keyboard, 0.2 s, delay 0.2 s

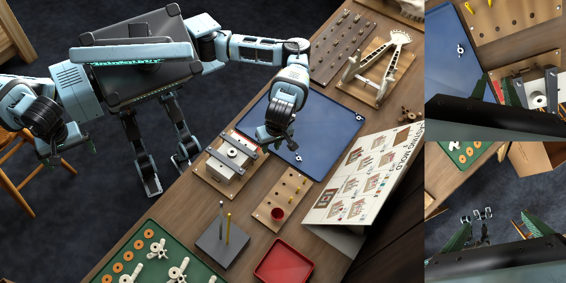R -412 922 510, 0 100 0, -89 0 -45, 110. L 182 1090 635, -1 100 1, -95 -1 -32, 33. Base. Camera 1201, -1 85 52, 100 1 0

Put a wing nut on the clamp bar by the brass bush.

L> d40 f20 w4 e6
